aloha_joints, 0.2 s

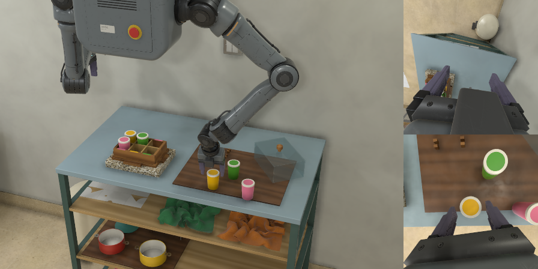R joints 20 52 -120 103 34 -48 -105, 124 -247 90, 32 4 -95, 12 -99 0, 66. L joints -2 3 22 105 14 -105 57, 386 417 278, 1 -1 -100, 100 3 1, 94. Torso joints 771. Base. Camera -1598 -791 1288, 82 28 -50, 32 -95 0
[-0.027, 0.045, 0.378, 1.834, 0.242, -1.831, 0.993, 1.00, 0.358, 0.899, -2.095, 1.806, 0.596, -0.839, -1.826, 0.70, 0.771, 0.000, 0.000, 0.000]

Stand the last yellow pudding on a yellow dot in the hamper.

[-0.027, 0.045, 0.378, 1.834, 0.242, -1.831, 0.993, 1.00, 0.352, 0.879, -2.079, 1.764, 0.562, -0.825, -1.795, 0.70, 0.771, 0.000, 0.000, 0.000]
